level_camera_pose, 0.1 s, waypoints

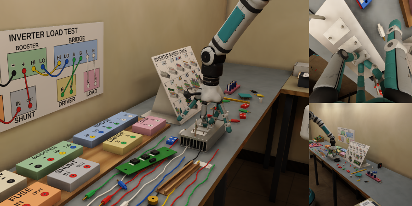R 220 462 1251, 1 100 2, 46 -2 89, 20, tips 0 -18 146, 99 -32 140, 9 15 145, -9 15 146, -93 -30 144. Base. Camera 523, 1 30 95, 100 -5 0
R555616563501600502546498589020t500500500i500500500m500500500r500500500l500500500 B500500500

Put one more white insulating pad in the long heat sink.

R555616563500600501547499588028t500496501i511496491m504502502r496502501l481494486
